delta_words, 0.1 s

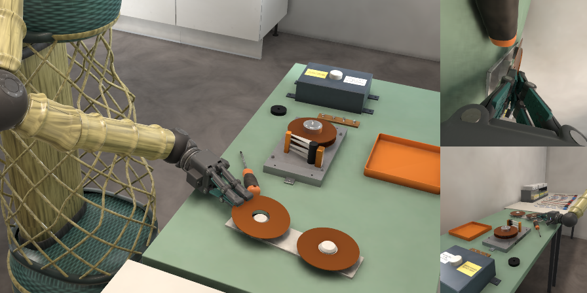R 69 834 1074, 68 14 -72, 9 -99 -10, 2. Camera 1701, 2 54 84, 100 -3 0

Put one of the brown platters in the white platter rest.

R right 1 down 8 away 1 close 2
